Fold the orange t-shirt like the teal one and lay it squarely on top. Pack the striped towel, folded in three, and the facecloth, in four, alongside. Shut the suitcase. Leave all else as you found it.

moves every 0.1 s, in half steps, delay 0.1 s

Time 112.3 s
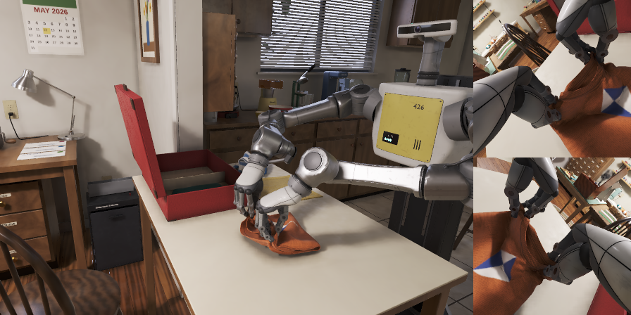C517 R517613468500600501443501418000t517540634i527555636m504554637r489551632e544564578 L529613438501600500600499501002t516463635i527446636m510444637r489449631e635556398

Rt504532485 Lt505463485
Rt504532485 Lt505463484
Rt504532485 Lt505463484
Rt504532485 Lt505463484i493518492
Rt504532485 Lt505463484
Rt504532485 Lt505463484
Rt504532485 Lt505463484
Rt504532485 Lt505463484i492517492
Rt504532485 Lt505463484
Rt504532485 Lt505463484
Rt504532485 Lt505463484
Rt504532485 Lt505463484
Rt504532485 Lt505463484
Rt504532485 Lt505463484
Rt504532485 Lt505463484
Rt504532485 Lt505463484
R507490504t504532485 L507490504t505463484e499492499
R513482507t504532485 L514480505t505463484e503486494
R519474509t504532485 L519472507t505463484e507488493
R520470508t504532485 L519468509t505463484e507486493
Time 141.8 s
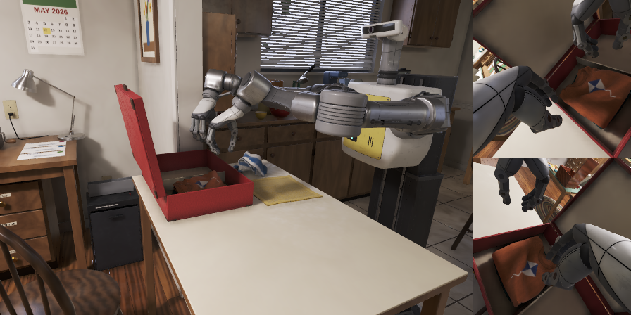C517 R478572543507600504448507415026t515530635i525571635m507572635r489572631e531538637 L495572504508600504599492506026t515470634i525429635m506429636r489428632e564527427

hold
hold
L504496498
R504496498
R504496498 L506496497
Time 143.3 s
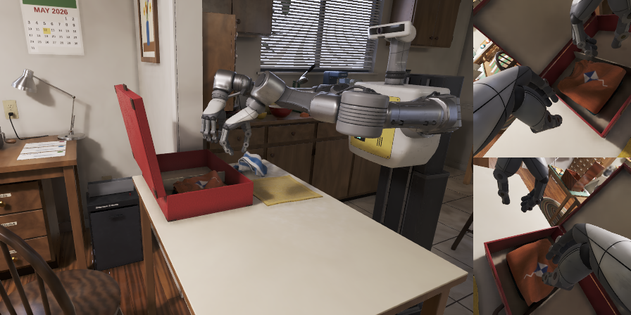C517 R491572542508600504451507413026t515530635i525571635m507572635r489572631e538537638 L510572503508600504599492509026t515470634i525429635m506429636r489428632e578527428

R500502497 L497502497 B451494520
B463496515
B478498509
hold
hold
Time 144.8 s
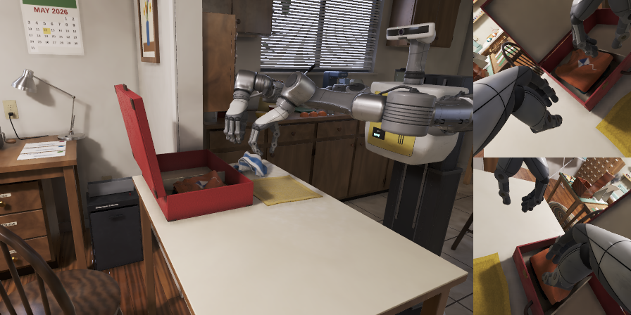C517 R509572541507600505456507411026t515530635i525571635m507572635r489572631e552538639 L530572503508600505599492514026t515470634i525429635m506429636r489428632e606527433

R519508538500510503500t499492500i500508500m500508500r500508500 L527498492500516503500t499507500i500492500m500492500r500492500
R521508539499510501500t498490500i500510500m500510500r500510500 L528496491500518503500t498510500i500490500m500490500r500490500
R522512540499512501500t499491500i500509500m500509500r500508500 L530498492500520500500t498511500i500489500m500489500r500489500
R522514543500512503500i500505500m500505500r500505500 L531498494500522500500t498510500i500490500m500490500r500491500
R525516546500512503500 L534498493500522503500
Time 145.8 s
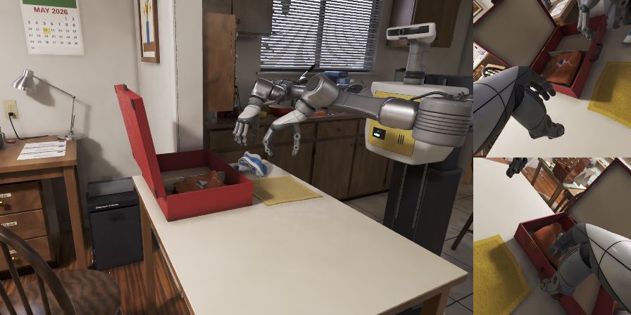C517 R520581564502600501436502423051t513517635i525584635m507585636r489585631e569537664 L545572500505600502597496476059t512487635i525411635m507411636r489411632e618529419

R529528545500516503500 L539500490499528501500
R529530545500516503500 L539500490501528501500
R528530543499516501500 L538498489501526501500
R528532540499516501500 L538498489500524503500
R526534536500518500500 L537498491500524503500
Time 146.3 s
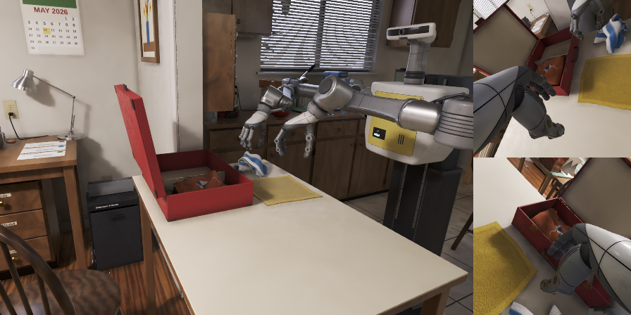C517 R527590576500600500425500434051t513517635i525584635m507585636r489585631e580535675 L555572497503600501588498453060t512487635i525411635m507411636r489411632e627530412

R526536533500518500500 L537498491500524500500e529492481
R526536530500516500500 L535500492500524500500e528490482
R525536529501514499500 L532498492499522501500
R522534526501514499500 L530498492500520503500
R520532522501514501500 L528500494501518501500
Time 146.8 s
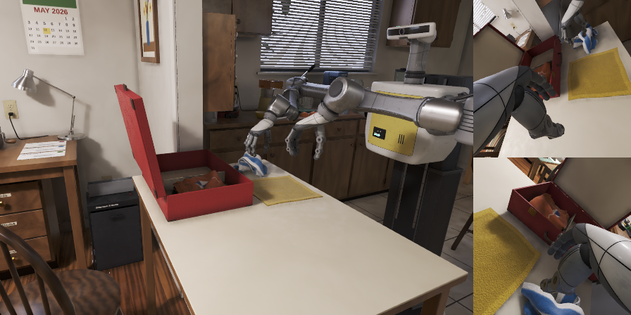C517 R533600585500600500416500446051t513517635i525584635m507585636r489585631e588535680 L564572495500600500576499435060t512487635i525411635m507411636r489411632e634528408

R517530519501512501500 L527500492500516500500
R517526517500510500500 L522498494500514500500
R512516511500506500500 L514498497500508500500
R506504503
hold
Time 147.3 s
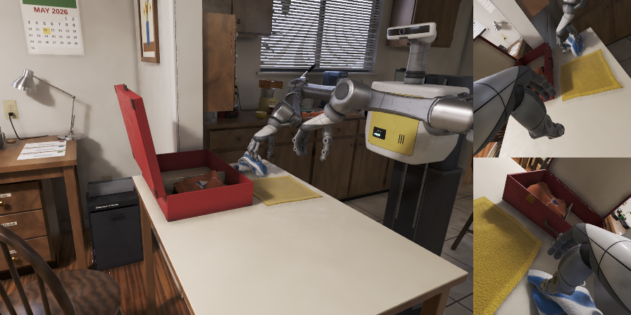C517 R537606589500600500411500454051t513517635i525584635m507585636r489585631e591537683 L569572494500600500568500427060t512487635i525411635m507411636r489411632e639528405

hold
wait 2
L503500500
hold
L501500499
hold
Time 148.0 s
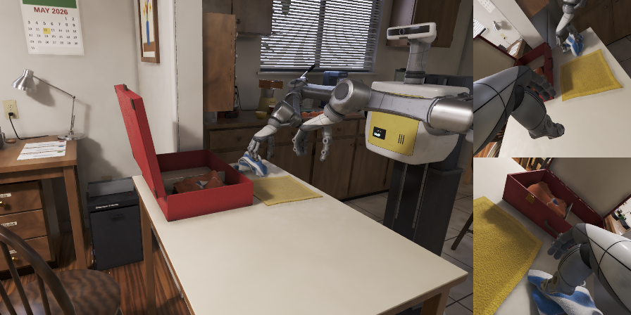C517 R537606589500600500411500454051t513517635i525584635m507585636r489585631e591537683 L568573494500600500568500427060t512487635i525411635m507411636r489411632e639528405

hold
hold
R503506500
R503514500
R501524499
R501530499
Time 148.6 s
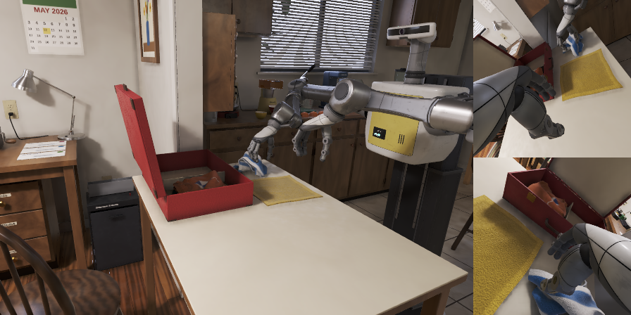C517 R537608589500600500411500454051t513517635i525584635m507585636r489585631e591539683 L568573494500600500568500427060t512487635i525411635m507411636r489411632e639528405

R503536500
R503540500e493530493
R503540500
R501538499
R504536498
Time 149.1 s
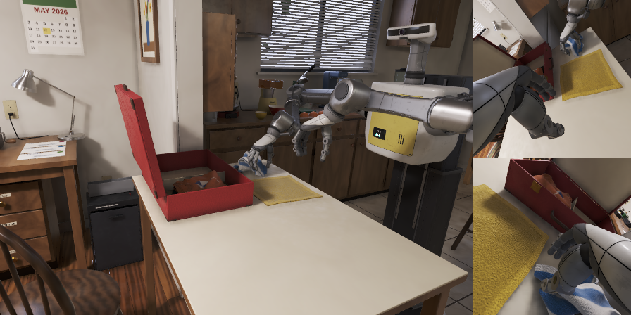C517 R537618589500600500411500454051t513517635i525584635m507585636r489585631e590546682 L568573494500600500568500427060t512487635i525411635m507411636r489411632e639528405

R503534500
R503526500
R501518499
hold
R503500500
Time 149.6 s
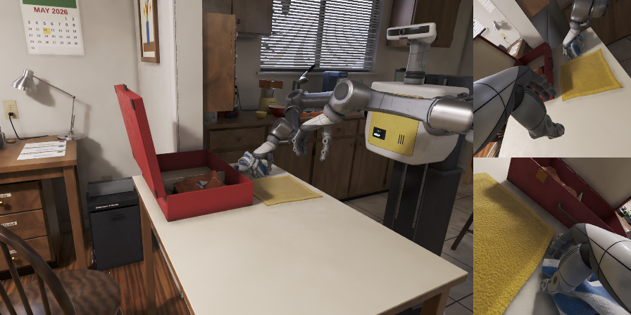C517 R537626589500600500411500454051t513517635i525584635m507585636r489585631e591553681 L568573494500600500568500427060t512487635i525411635m507411636r489411632e639528405

R503498500
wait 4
R501498499
hold
R500498500
hold
hold
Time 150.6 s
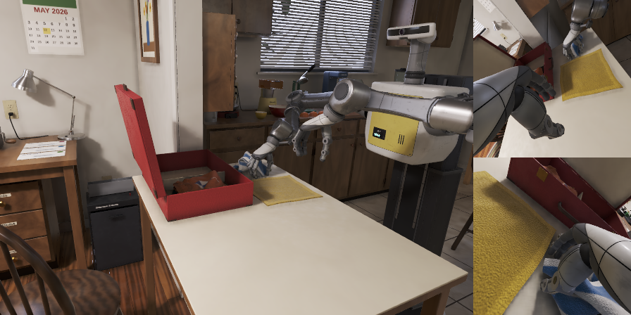C517 R537627589500600500411500454051t513517635i525584635m507585636r489585631e591554681 L568573494500600500568500427060t512487635i525411635m507411636r489411632e639528405

Rt501506500i500496500m500496500r500497500
Rt501508500i500495500m500495500r500495500
Ri500495500m500495500r500495500
Rt501506500i500495500m500495500r500495500
Rt501505500i500495500m500495500r500495500
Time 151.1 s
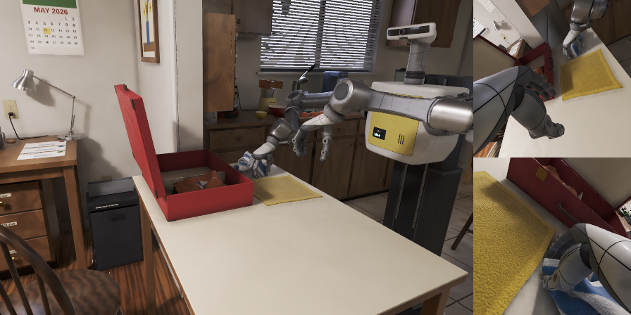C517 R536627589500600500411500454038t514524635i525579635m507579636r489580631e591554681 L568573494500600500568500427060t512487635i525411635m507411636r489411632e639528405

Rt501505500i500495500m500494500r500495500
Rt501505500i500495500m500494500r500495500
Rt501505500i500495500m500494500r500495500
Rt501505500i500495500m500494500r500495500
Rt501505500i500495500m500494500r500495500
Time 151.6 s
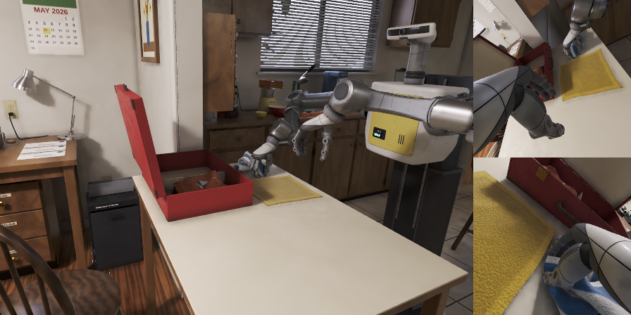C517 R536627589500600500411500454022t515532635i525571635m507570636r489572631e591554681 L568573494500600500568500427060t512487635i525411635m507411636r489411632e639528405

Rt501505500i500495500m500494500r500495500
Rt501505500i500495500m500494500r500495500
Rt501506500i500495500m500494500r500495500
Rt501506500i500494500m500494500r500495500
Rt501506500i500494500m500494500r500495500
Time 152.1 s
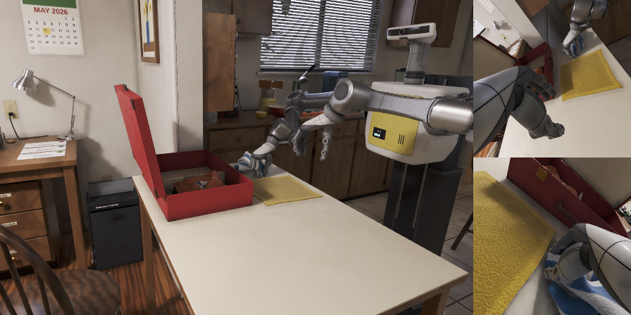C517 R536627589500600500411500454006t517539635i525563636m507561636r489564631e591554681 L568573494500600500568500427060t512487635i525411635m507411636r489411632e639528405

Rt501506500i500494500m500494500r500495500
Rt501506499i500494499m500494499r500495500
Rt501508499i499493499m500494499r500495500
Rt501504499i499493499r500495500
Rt501511497i498495498m499495498r500494500
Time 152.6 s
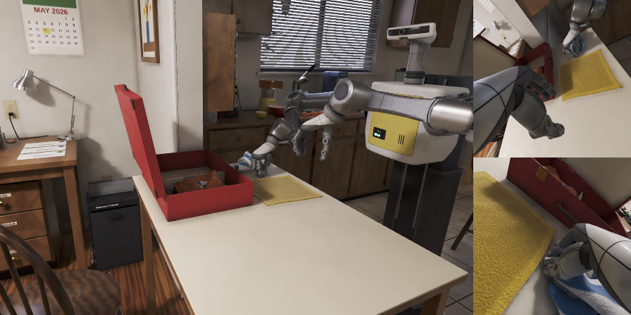C517 R536626589500600500411500454000t517541636i526557636m507556637r489556632e591553681 L568573494500600500568500427060t512487635i525411635m507411636r489411632e639528405

Rt503524491i497488495m499491495
Rt505536485i496484493m499489494
Rt505539482i496482491m499488493
Rt505539482i495483492
Rt505539483
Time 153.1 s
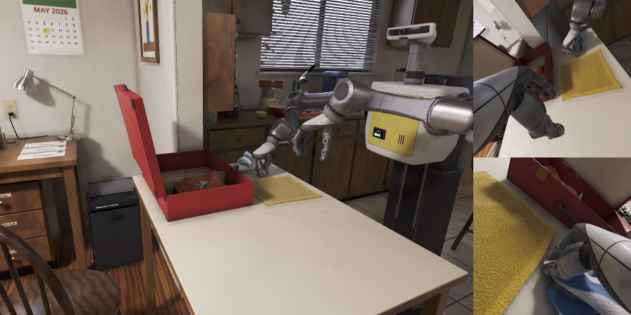C517 R537626589500600500411500454000t517543636i525555636m506554636r489551632e591553681 L568573494500600500568500427060t512487635i525411635m507411636r489411632e639528405

Rt505537483
Rt505537483
Rt505536483
Rt505536483
Rt505536483
Rt505536483
Rt505536483
Rt505536483
Rt505536483
Rt505536483
Rt505536483
Rt505536483
Rt505536483
Rt505536483
Rt505536483
Rt505536483
Rt505536483
Rt505536483
Rt505536483
Rt505536483
R501490499500498500500t505536483
R500476500500494500500t505536483
R497464503500492500500t505536483
R496456504500490500500t505536483
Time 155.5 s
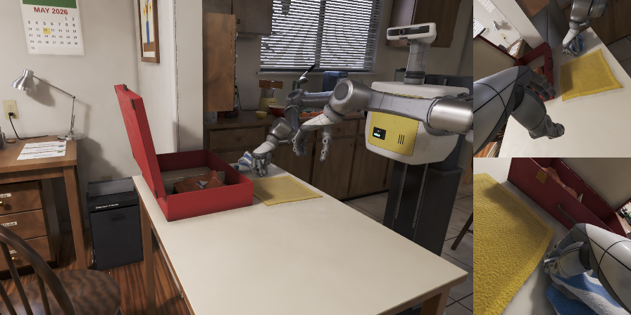C517 R536624589500600500412500452000t517544636i527555636m506555637r489551632e590551682 L568573494500600500568500427060t512487635i525411635m507411636r489411632e639528405

R493452504500488500500t505536483
R493450502500488500500t505536483
R490450502500486500500t505536483
R489450503500484500500t505536483
R487450505500482500500t505536483
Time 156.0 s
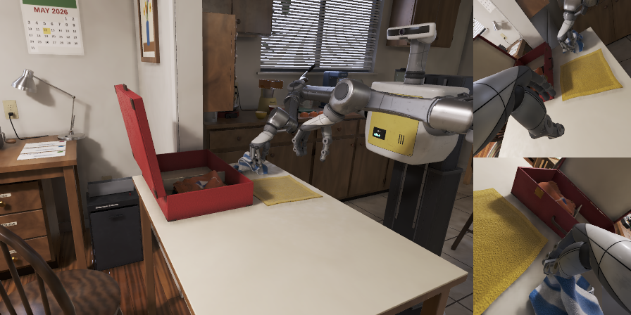C517 R534613590500600500418500443000t517544636i527555636m506555637r489551632e591539683 L568573494500600500568500427060t512487635i525411635m507411636r489411632e639528405

R486452503500480500500t505536483
R486454503500480500500t505536483
R484458502500482500500t505536483
R484462502500482500500t505536483m499487494
R484466502500484500500t505536483
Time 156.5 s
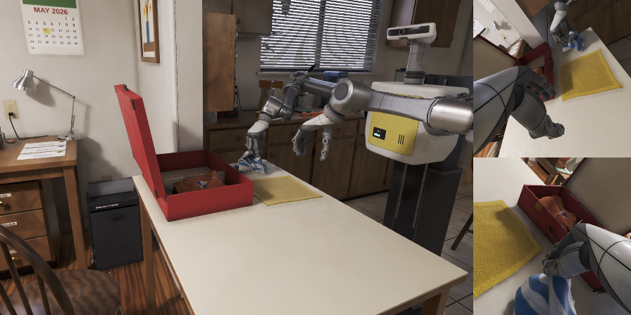C517 R530601591500600500429500429000t517544636i527555636m506555636r489551632e592527682 L568573494500600500568500427060t512487635i525411635m507411636r489411632e639528405

R486470500500486500500t505536483
R487476502500488500500t505536483
R492482500500490500500t505536483
Rt505536483
Rt505536483
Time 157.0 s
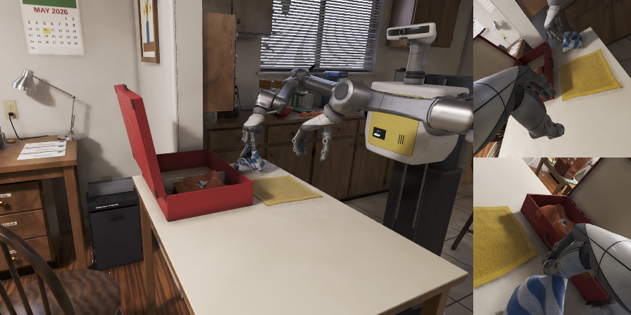C517 R526594591500600500439500421000t517544636i527555636m502553636r489549631e591523681 L568573494500600500568500427060t512487635i525411635m507411636r489411632e639528405

Rt505536483
Rt505536483
Rt505536483
Rt505536483
Rt505536483
R501494499t505536483
R500482500499496501500t505536483
R499468501497494503500t505536483
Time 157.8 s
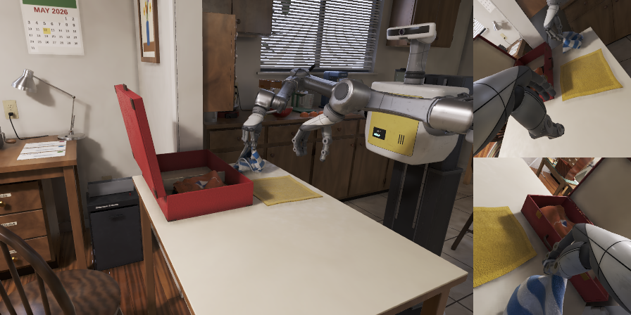C517 R525594591500600500439500421000t517544636i527555636m502553636r489549631e591523681 L568573494500600500568500427060t512487635i525411635m507411636r489411632e639528405

R497458500497492503500t505536483
R497454500496492502500t505536483
R497450500496492502500t505536483
R499446499494490503500t505536483
R499444499496490504500t505536483
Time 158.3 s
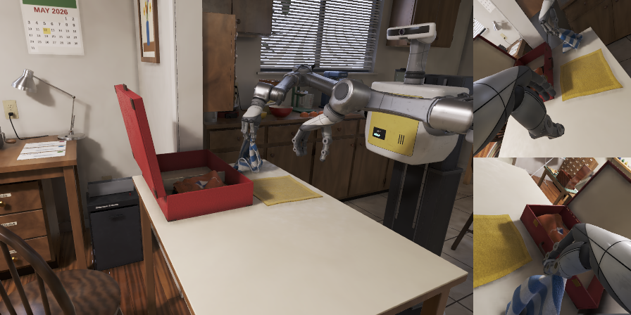C517 R524584591498600497445496417000t517544636i527555636m502553636r489549631e594518681 L568573494500600500568500427060t512487635i525411635m507411636r489411632e639528405

R496442499497490503500t505536483
R497442500496488502500t505536483
R499438499494488503500t505536483
R499436499494488503500t505536483
R499436499494488503500t505536483
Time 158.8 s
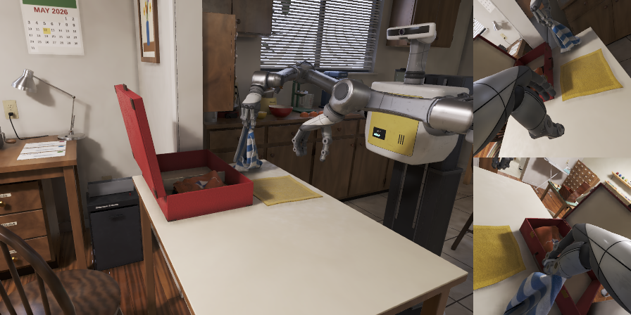C517 R523569591496600492454491412000t517545636i527555636m502553636r489549631e596514681 L568573494500600500568500427060t512487635i525411635m507411636r489411632e639528405

R501436499494488503500t505536483
R503436500494488503500t505536483
R504436498492490503500t505536483
R506436494487492505500t505535483
R508438491486492503500t505535483
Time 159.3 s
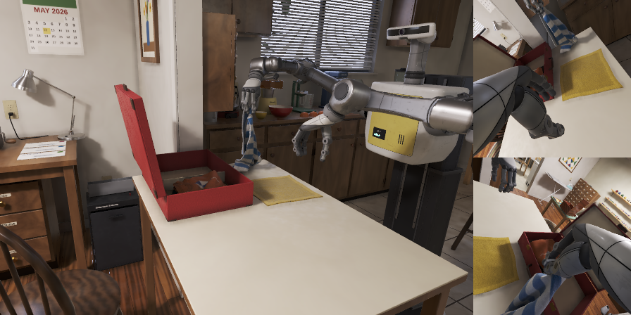C517 R522552591494599485463484408000t517545635i527555636m502553636r489549631e597511681 L568573494500600500568500427060t512487635i525411635m507411636r489411632e639528405

R510438490486492503500t505535483
R512440484487492505500t505535483
R514442483489492503500t505535483
R514444480489492503500t505535483
R515448478489494503500t505535483
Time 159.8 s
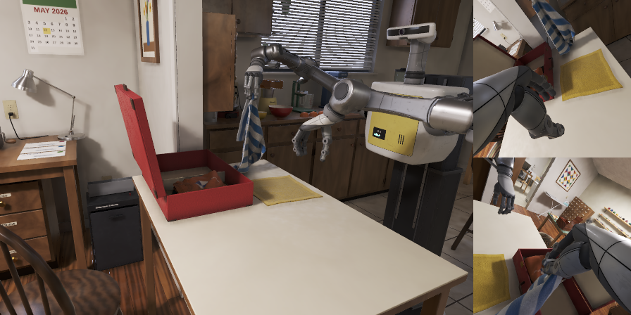C517 R524536587492596473471472408000t517545635i527555636m502553636r489549631e598509681 L568573494500600500568500427060t512487635i525411635m507411636r489411632e639528405

R515450478489494503500t505535483
R515454478489494503500t505535483
R515456478489494503500t505535483e490496493
R515460478492494503500t505535483e490496493
R514462480492494503500t505535483e487502493
